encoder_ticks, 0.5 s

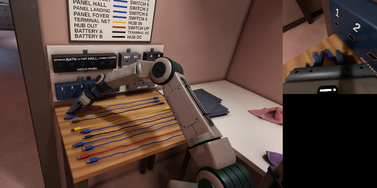R joints 61 55 28 72 24 30 -72, 662 -439 34, 70 5 -71, 6 -100 -1, 38. Torso joints 403. Base. Camera 300 335 555, 2 -89 -45, -99 -8 11
2742,2674,2371,2871,2326,2385,1231,38,403,0,0,2048

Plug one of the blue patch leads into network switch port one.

2744,2694,2379,2867,2328,2371,1218,38,403,0,0,2048
